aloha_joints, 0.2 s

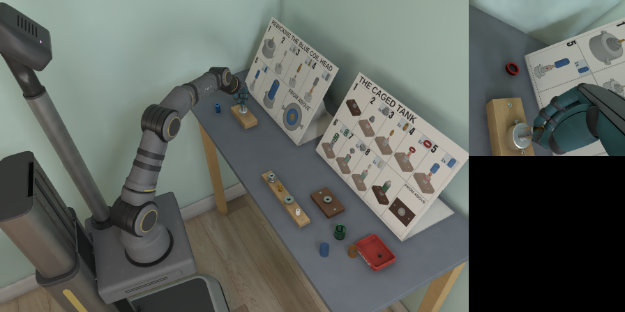R joints -40 39 4 68 -11 35 5, 510 406 898, 9 -5 -99, 74 68 3, 1, tips 12 32 104, 20 46 104, 5 45 103. Torso joints 434. Base. Camera 192 -771 1852, 15 69 -71, 94 -32 -10
[-0.699, 0.676, 0.067, 1.186, -0.201, 0.615, 0.088, 0.01, 0.012, 0.032, 0.104, 0.020, 0.046, 0.104, 0.005, 0.045, 0.103, 0.434, 0.000, 0.000, 0.000]

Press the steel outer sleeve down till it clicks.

[-0.698, 0.688, 0.068, 1.181, -0.200, 0.630, 0.085, 0.08, 0.013, 0.029, 0.104, 0.020, 0.050, 0.105, 0.005, 0.051, 0.105, 0.433, 0.000, 0.000, 0.001]
